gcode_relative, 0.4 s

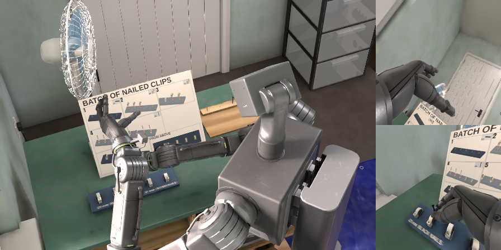R 581 -8 100, 33 64 -69, 89 -46 0, 0, tips 13 31 104, 14 45 106, 5 37 61, -8 34 54, -18 33 49. L 483 37 525, 28 -96 -5, -89 -24 -38, 81, tips 13 10 103, 18 -89 104, 3 -89 105, -11 -90 102, -24 -88 86. Base. Camera -256 835 1550, 38 -58 -72, -86 -51 -4

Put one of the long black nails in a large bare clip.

T1 G91 G1 X36.9 Y54.2 Z-15.3 A0.1 B-0.3 C5.4 S0.0
T2 G91 G1 X0.1 Y0.7 Z0.0
